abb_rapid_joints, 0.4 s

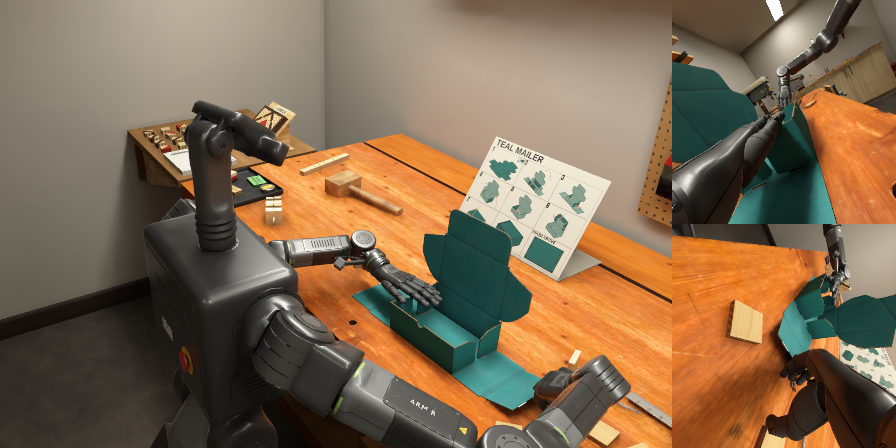R joints 57 54 -60 74 104 -60 -98, 549 -325 24, 43 -4 -90, -6 100 -7, 58, tips 15 12 124, 21 82 126, 4 87 125, -12 86 122, -27 88 109. L joints 41 32 -40 67 117 -69 -77, 497 116 13, -3 -56 -83, -17 82 -55, 30, tips 56 -104 74, 27 -144 97, 4 -154 102, -18 -145 97, -40 -122 86. Torso joints 347. Base. Camera -318 -867 934, 47 75 -46, 85 -53 0
T_ROB_R: MoveAbsJ [56.7,54.2,-60.0,73.5,104.1,-60.4,-98.1], vmax, fine, tool0;
T_ROB_R: g_MoveTo 58.0;
T_ROB_R: Set_thumb [15.1,11.6,124.5];
T_ROB_R: Set_index [21.0,82.4,125.6];
T_ROB_R: Set_middle [4.0,86.8,125.4];
T_ROB_R: Set_ring [-12.4,86.2,121.8];
T_ROB_R: Set_little [-27.4,87.8,108.9];
T_ROB_L: MoveAbsJ [40.7,32.3,-40.1,67.0,117.1,-68.7,-77.4], vmax, fine, tool0;
T_ROB_L: g_MoveTo 29.8;
T_ROB_L: Set_thumb [56.1,-103.8,74.5];
T_ROB_L: Set_index [26.6,-143.6,96.9];
T_ROB_L: Set_middle [4.5,-153.5,101.8];
T_ROB_L: Set_ring [-17.7,-144.8,97.3];
T_ROB_L: Set_little [-40.1,-122.0,86.1];
Set_torso [346.9];
Set_base [0.0,0.0,0.0];

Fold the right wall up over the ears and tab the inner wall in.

T_ROB_R: MoveAbsJ [54.7,54.6,-58.6,74.0,105.7,-58.1,-100.9], vmax, fine, tool0;
T_ROB_R: g_MoveTo 62.0;
T_ROB_R: Set_thumb [15.1,8.1,124.5];
T_ROB_R: Set_index [21.0,85.3,125.5];
T_ROB_R: Set_middle [3.9,85.1,125.4];
T_ROB_R: Set_ring [-12.5,86.4,121.9];
T_ROB_L: MoveAbsJ [40.9,31.9,-40.6,65.6,116.8,-69.1,-76.9], vmax, fine, tool0;
T_ROB_L: g_MoveTo 30.3;
T_ROB_L: Set_thumb [54.7,-103.1,75.1];
T_ROB_L: Set_index [26.9,-143.0,96.6];
T_ROB_L: Set_middle [4.5,-152.8,102.3];
T_ROB_L: Set_ring [-17.6,-144.6,97.4];
T_ROB_L: Set_little [-41.6,-119.6,88.0];
Set_base [0.0,0.1,0.0];
